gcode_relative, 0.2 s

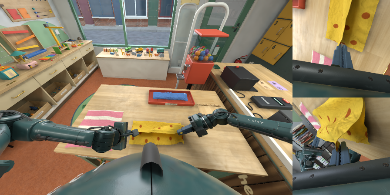R 365 -169 868, -13 83 -55, -28 -56 -78, 2. L 354 104 870, 54 -22 -82, -83 1 -55, 2. Base. Head 2 44. Camera 111 3 1366, 72 3 -69, 4 -100 0

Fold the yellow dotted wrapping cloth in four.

T1 G91 G1 X-7.6 Y0.1 Z-9.0 A-0.4 B-3.5 C2.4 S0.0
T2 G91 G1 X-9.1 Y-0.5 Z-9.1 A0.6 B-2.5 C0.2 S3.5
